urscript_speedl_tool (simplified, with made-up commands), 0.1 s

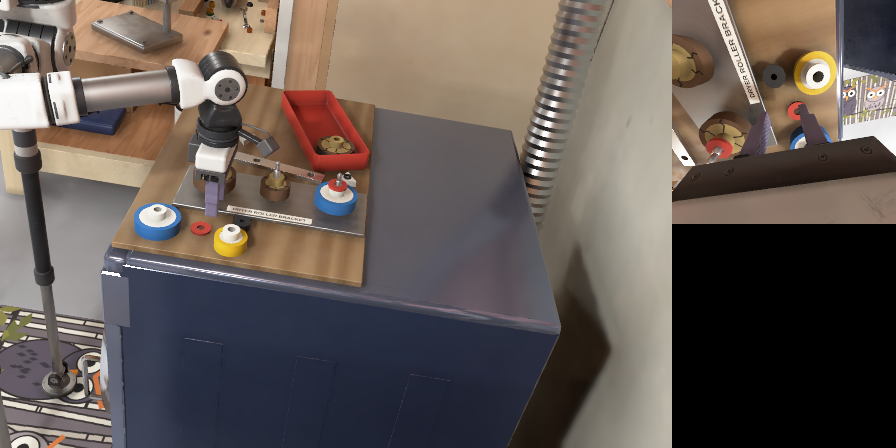R -100 710 993, 0 100 0, -8 0 -100, 40. Base. Camera 773, 9 59 80, 99 -15 0

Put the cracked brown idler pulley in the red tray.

speedl(in_tool([0.117, -0.134, -0.127, 0.00, 0.00, 0.00]), a=5)
rq_move(165)
set_base([0.000, 0.000, 0.00])
